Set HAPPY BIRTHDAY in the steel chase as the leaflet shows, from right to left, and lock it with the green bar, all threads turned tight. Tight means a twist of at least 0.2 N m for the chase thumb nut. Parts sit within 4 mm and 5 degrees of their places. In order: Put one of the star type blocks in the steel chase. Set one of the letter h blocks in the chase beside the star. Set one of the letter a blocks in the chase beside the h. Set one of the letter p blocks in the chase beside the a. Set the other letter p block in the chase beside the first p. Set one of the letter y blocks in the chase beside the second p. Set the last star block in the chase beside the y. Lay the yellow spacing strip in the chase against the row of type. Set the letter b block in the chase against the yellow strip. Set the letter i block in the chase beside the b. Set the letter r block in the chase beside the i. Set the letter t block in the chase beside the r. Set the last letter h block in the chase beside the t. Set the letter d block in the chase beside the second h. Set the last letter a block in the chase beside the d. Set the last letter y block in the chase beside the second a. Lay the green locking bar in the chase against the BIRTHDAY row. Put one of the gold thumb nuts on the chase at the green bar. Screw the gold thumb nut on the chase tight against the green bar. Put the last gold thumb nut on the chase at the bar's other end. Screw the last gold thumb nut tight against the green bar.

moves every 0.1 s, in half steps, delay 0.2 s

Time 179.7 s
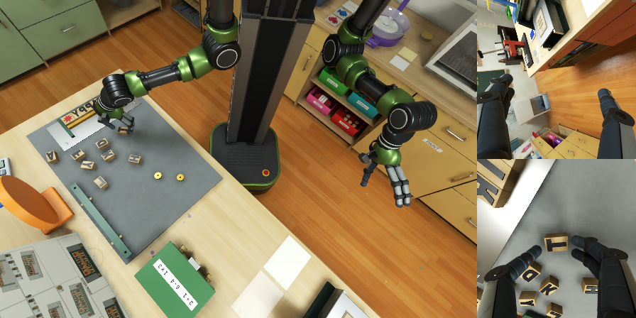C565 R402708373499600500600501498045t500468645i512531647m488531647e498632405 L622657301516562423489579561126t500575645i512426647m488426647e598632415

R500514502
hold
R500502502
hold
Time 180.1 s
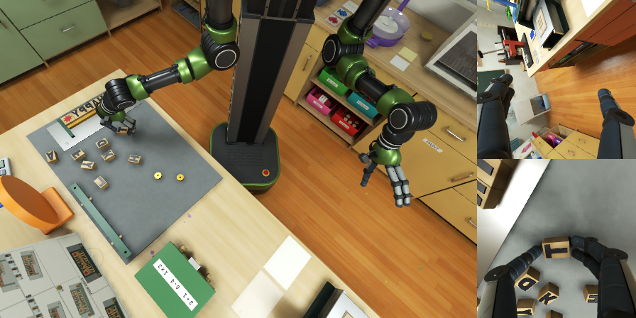C565 R402712373499600500600501498045t500468645i512531647m488531647e497632405 L622657301516562423489579561126t500575645i512426647m488426647e598632415

hold
Rt500504500i500495500m500495500
hold
Rt500504500i500495500m500495500
Rt500504500i500495500m500495500
Rt500500501i500499500m500499500
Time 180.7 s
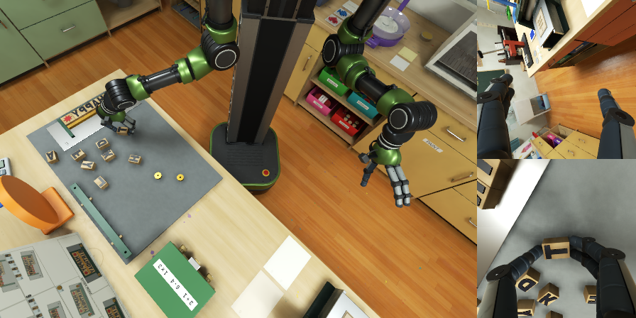C565 R403713373499600500600501498038t500471645i512526647m488526647e497632405 L622657301516562423489579561126t500575645i512426647m488426647e598632415

Rt500504499i500497499m500497499
Rt500509497i500494498m500494498
Rt500512497i500492498m500492498
R500494500t500510497i500492498
R500486500t500510498i500491498m500491498
R500472500
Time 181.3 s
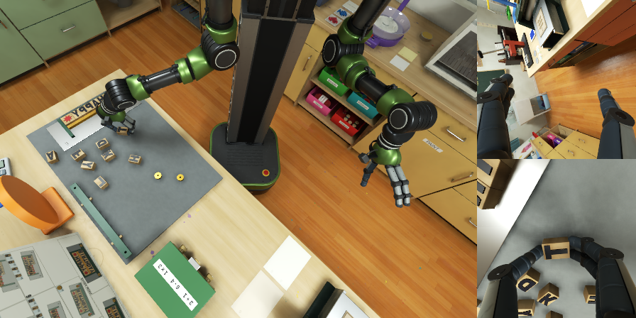C565 R403713373499600500600501498035t500473645i512526647m488526647e497632405 L622657301516562423489579561126t500575645i512426647m488426647e598632415

R502462502
R495456507500506498500
R484456514500516498500
R463464525500536498500
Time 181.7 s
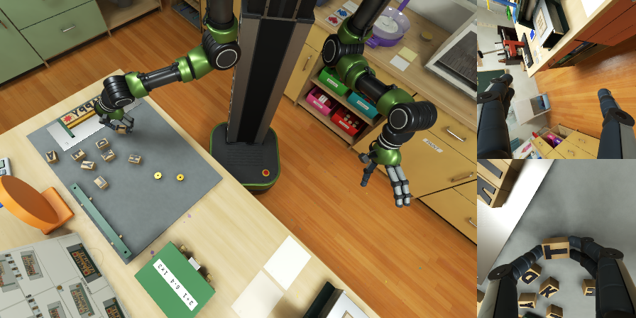C565 R402708373499600500600501498035t500473645i512525647m488525647e498632405 L622657301516562423489579561126t500575645i512426647m488426647e598632415

R440476538500556500500
R421488548500574500500
R414496553502582500500
R418498551502580500500
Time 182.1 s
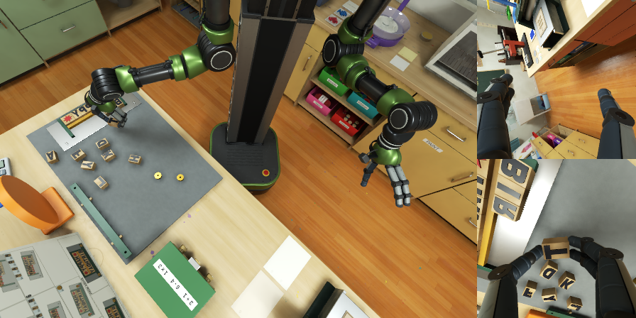C565 R397703376500600499598500480035t500473645i512525647m488525647e494632403 L622657301516562423489579561126t500575645i512426647m488426647e598632415

R431498545502566500500
R454498532502546500500
R476498519502524500500
hold
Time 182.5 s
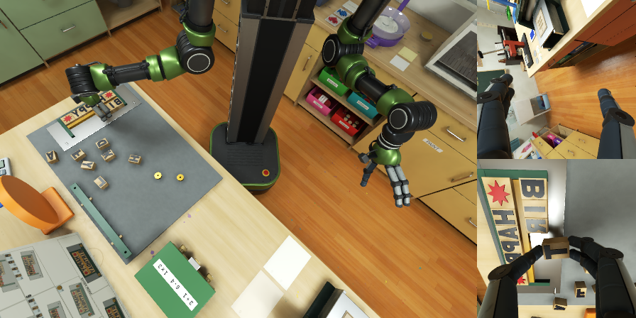C565 R382702385500600499576499436035t500473645i512525647m488525647e478631398 L622657301516562423489579561126t500575645i512426647m488426647e598632415

hold
hold
R502508500500502502500
R504518499501502504500
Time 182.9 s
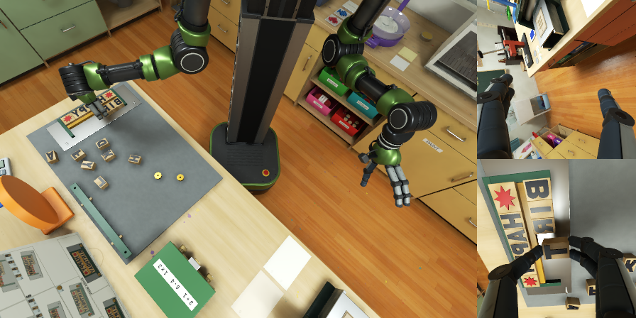C565 R380702387500600500572500430035t500473645i512525647m488525647e474631397 L622657301516562423489579561126t500575645i512426647m488426647e598632415

R504526499
R504528501500502502500
R502526502
R502524502
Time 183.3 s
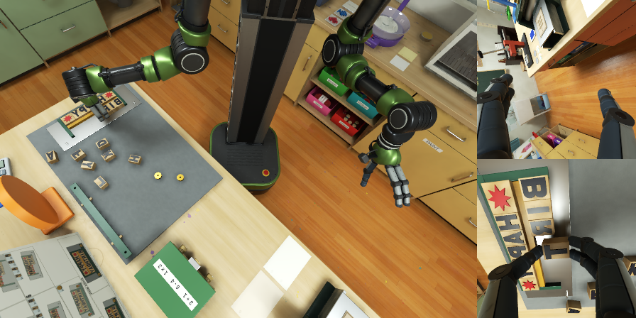C565 R380706386499600501571501430035t500473645i512525647m488525647e474631397 L622657301516562423489579561126t500575645i512426647m488426647e598632415

R500518502
R500514502
R502508502
R504508503
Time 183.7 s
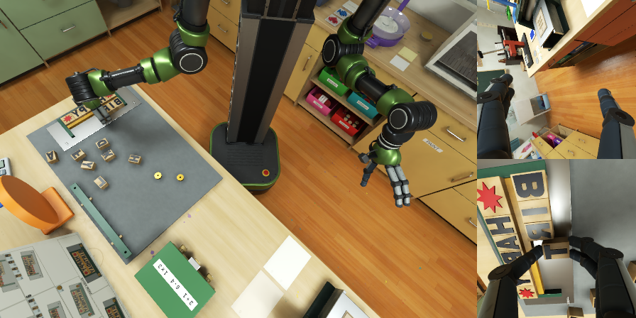C565 R380710386499600501571501429035t500473645i512525647m488525647e473631397 L622657301516562423489579561126t500575645i512426647m488426647e598632415

R504506503
R505504505
hold
R502500504
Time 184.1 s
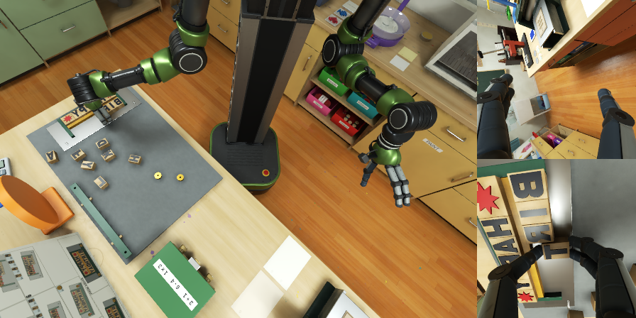C565 R381711387499600501571501429035t500473645i512525647m488525647e473630397 L622657301516562423489579561126t500575645i512426647m488426647e598632415

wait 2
Rt500505499i500496499m500496499
Rt500499500i500499500m500499500
Rt500498500i500502500m500502500
Rt500498500i500503500m500503500
Rt500497500i500504500m500504500
hold
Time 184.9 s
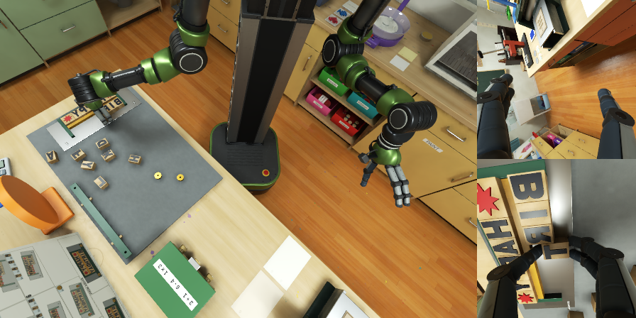C565 R381712387499600501571501429039t500471645i512526647m488527647e473631397 L622657301516562423489579561126t500575645i512426647m488426647e598632415

Ri500503500m500503500
hold
R502496500505500505500
R502494500514498512500
R502492500523498521500
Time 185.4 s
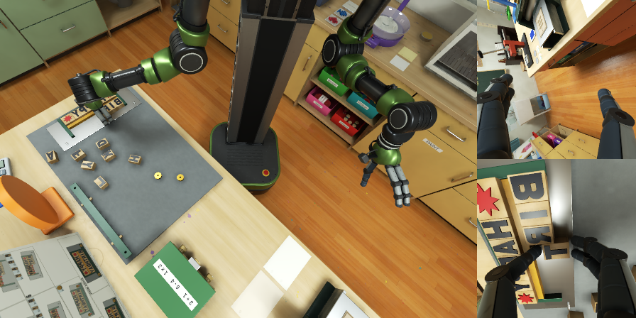C565 R381712387499600501571501429045t500468645i512530647m488531647e473631397 L622657301516562423489579561126t500575645i512426647m488426647e598632415

R500490502528498527500
R497490504526500527500
R491492511519500520500
R486494514512500513500
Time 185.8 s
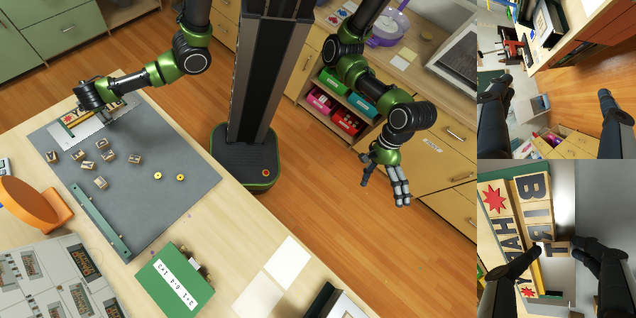C565 R380710387489599511570516431046t500468645i512531647m488531647e476631397 L622657301516562423489579561126t500575645i512426647m488426647e598632415

R482498518
R484498516
R488500514
R493498509
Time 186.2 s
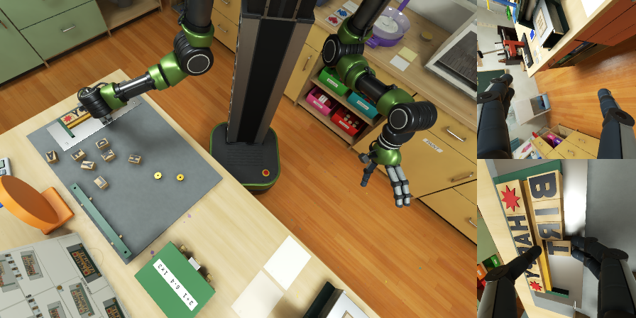C565 R379709389480596520568529433046t500468645i512531647m488531647e477631396 L622657301516562423489579561126t500575645i512426647m488426647e598632415

R499498506
hold
hold
Rm500499500
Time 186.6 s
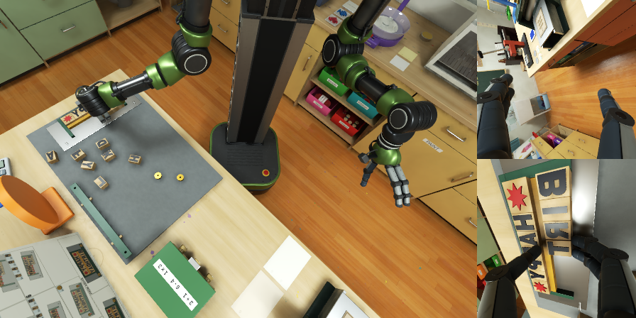C565 R376710391479596520568529433046t500468645i512531647m488531647e476631396 L622657301516562423489579561126t500575645i512426647m488426647e598632415

hold
R504498499i500499500
R507494495
R511484493
R509470493
R513464490500496500500
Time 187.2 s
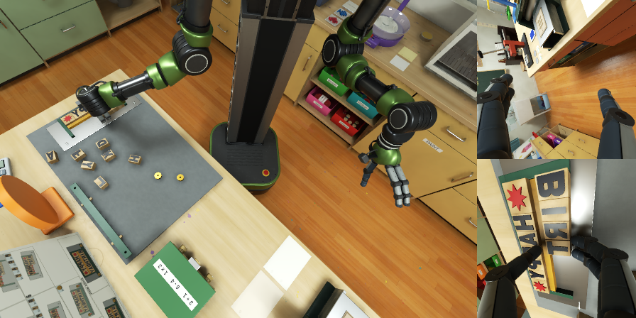C565 R377709390479596520568529433046t500468645i512531647m488531647e476631396 L622657301516562423489579561126t500575645i512426647m488426647e598632415

R518466482498492500500
R534474465495486495500
R550484447491480489500
R564490429486472482500
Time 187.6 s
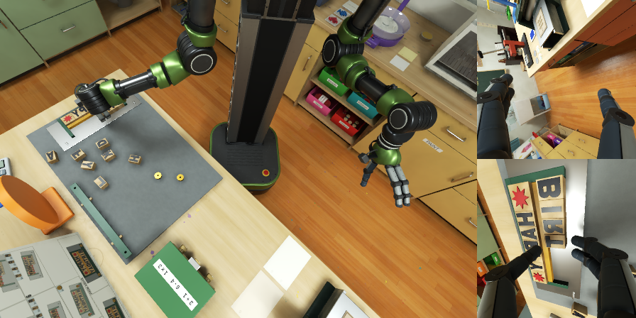C565 R380704388479596519570529435046t500468645i512531647m488531647e479631397 L622657301516562423489579561126t500575645i512426647m488426647e598632415

R576496416480468472500
R583496407478464469500
R584498403480462470500
R586498400487462477500
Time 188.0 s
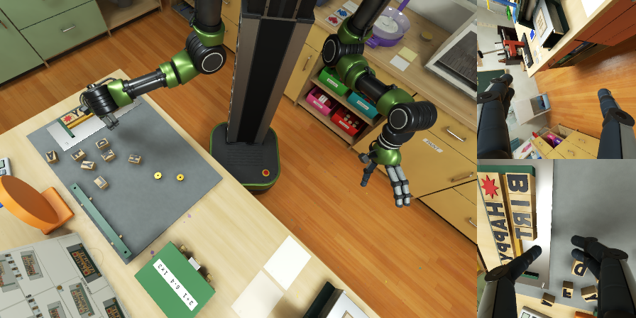C565 R391702375488599509582515445045t500468645i512531647m488531647e486632400 L622657301516562423489579561126t500575645i512426647m488426647e598632415

R588498400492462487500
R586500402497464494500
R583500409498466498500
R573500420498470498500
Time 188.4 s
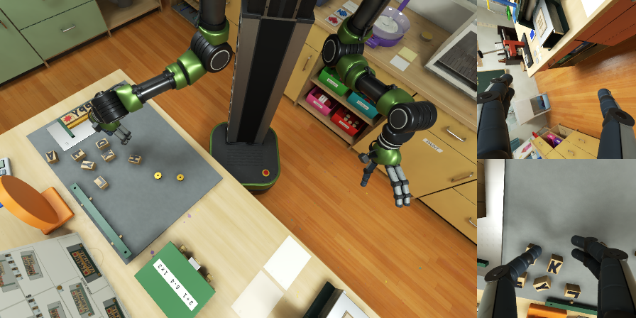C565 R406702357499600501594501465045t500468645i512531647m488531647e490632402 L622657301516562423489579561126t500575645i512426647m488426647e598632415

R558502436498474498500
R541504457498482498500
R521502477
hold
